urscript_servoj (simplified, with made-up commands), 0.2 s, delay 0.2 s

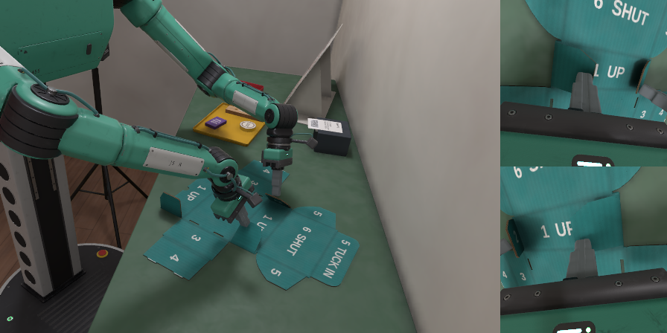R joints 77 7 -112 71 82 -38 70, 653 95 48, 20 38 -90, 4 -92 -38, 0. L joints 31 33 -33 87 54 -74 31, 660 245 61, 27 -34 -90, 5 -93 36, 0. Torso joints 839. Base. Camera 1031 -611 731, -40 74 -54, 84 54 11
right: servoj([1.3517, 0.1237, -1.9592, 1.2305, 1.4226, -0.6661, 1.2160])
right: rq_move(255)
left: servoj([0.5468, 0.5847, -0.5836, 1.5143, 0.9505, -1.2963, 0.5353])
left: rq_move(255)
set_torso([0.839])
set_base([0.000, 0.000, 0.0000])

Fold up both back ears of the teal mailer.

right: servoj([1.3666, 0.0082, -1.9620, 1.2149, 1.5996, -0.8796, 1.1662])
left: servoj([0.8864, 0.4681, -0.7242, 1.1019, 1.0387, -1.7523, 0.4052])
left: rq_move(162)
set_torso([0.840])
set_base([0.000, 0.000, -0.0001])
